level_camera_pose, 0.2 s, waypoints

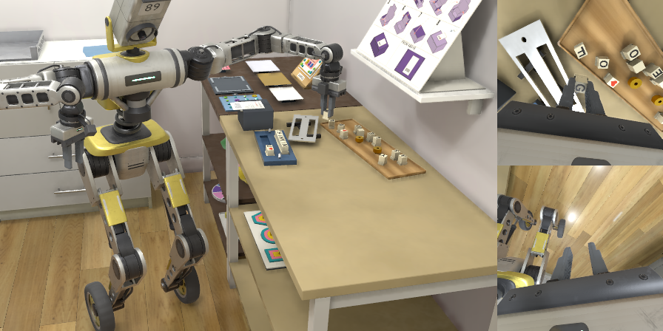R -473 689 1419, -11 99 7, -49 0 -87, 30. L 281 711 1877, 1 100 1, 74 0 -68, 19. Base. Camera 792, 0 44 90, 100 -1 0
R382672605489599507451500413030 L570678719501600501574500432019 B500500500

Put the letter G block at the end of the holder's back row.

L563677710500600500583500445010
